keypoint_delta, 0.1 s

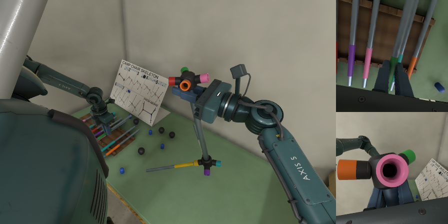R 49 211 377, -82 5 57, 55 -19 81, 18. L -257 591 566, 10 99 -1, 81 -9 -57, 11. Base. Camera 677, 5 61 79, 100 -8 0

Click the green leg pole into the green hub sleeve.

R500499500510498515490505485 L509465520551482493572489480 B500500500
